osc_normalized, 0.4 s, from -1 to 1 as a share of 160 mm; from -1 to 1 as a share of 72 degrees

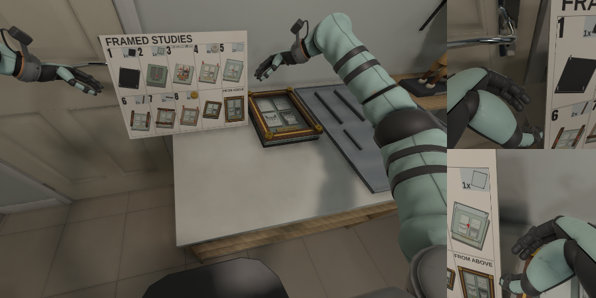R 660 -250 164, -17 72 -67, 95 -5 -30, 28, tips 13 19 105, 20 59 105, 6 61 105. L 658 246 163, -18 -72 -68, -95 -6 31, 31, tips 13 -17 104, 20 -60 105, 5 -61 105. Base. Head -12 42. Camera 168 -17 461, 59 -15 -80, -20 -98 4

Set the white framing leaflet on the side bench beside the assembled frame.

[0.192, 0.071, -0.024, 0.076, 0.060, -0.090, 0.32, -0.003, -0.013, 0.003, 0.003, 0.010, 0.003, 0.000, 0.000, 0.000, 0.203, -0.101, -0.013, -0.078, 0.059, 0.087, 0.66, 0.004, -0.031, -0.006, -0.003, 0.019, -0.003, 0.000, 0.019, -0.006, 0.000, 0.000, 0.000, 0.000, 0.000]
